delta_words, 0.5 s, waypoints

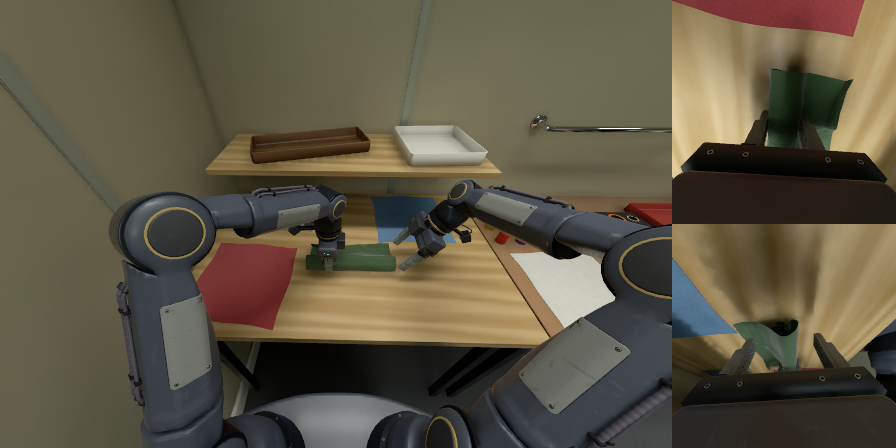R 184 488 415, -53 85 1, -3 0 -100, 84. L -21 534 418, 0 100 0, 3 0 100, 40. Base. Head 0 42. Camera 549, 0 67 74, 100 0 0

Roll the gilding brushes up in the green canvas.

R left 50 up 4 tipright 20 close 18 L down 1 near 1 tipaway 0 close 3 E500505
